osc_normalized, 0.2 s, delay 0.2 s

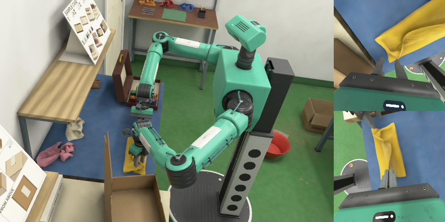R 502 77 885, 0 42 -91, 100 2 0, 2. L 476 270 849, -1 6 -100, -61 -79 -4, 33. Base. Camera 417 1350 2007, -3 -79 -61, -99 -6 13

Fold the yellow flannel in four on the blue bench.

[0.000, 0.000, 0.000, 0.000, 0.000, 0.000, 0.93, -0.013, 0.005, 0.000, 0.020, 0.015, -0.169, 0.40, 0.000, 0.000, 0.000]
